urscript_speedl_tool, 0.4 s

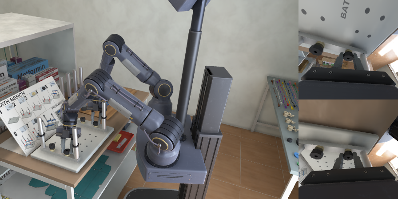R -253 832 1209, -3 92 -40, 100 0 -8, 30. L -346 834 945, -4 92 -40, 100 0 -8, 31. Base. Camera 1618, 4 47 88, 100 -8 0

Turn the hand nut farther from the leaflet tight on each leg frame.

speedl(in_tool([-0.001, -0.001, 0.001, -0.06, 0.00, -0.13]), a=5) # right
rq_move(151) # right
speedl(in_tool([0.000, 0.000, 0.001, -0.05, 0.00, -0.12]), a=5) # left
rq_move(149) # left
set_base([0.000, 0.000, 0.000])
